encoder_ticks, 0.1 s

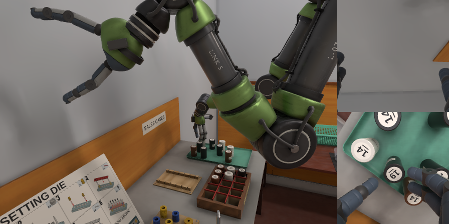R joints 15 18 59 -27 -45 -137, 595 -397 96, 0 0 -100, -71 70 0, 40, tips 0 -29 145, 12 28 146, -12 28 146. L joints 27 14 138 0 -108 0, 559 468 601, 88 46 -13, -11 -6 -99, 126, tips 0 75 145, 12 -74 147, -12 -74 147. Torso joints 813. Base. Camera 201 748 604, 44 -86 -28, -90 -44 -6
2222,2255,2724,1742,1540,490,40,0,-29,145,12,28,146,-12,28,146,2359,2203,3613,2045,815,2051,126,0,75,145,12,-74,147,-12,-74,147,813,0,0,2048

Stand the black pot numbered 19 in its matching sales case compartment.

2222,2252,2730,1744,1538,488,40,0,-29,145,12,27,146,-12,27,146,2359,2203,3613,2045,815,2050,126,0,75,145,12,-74,147,-12,-74,147,813,0,0,2048
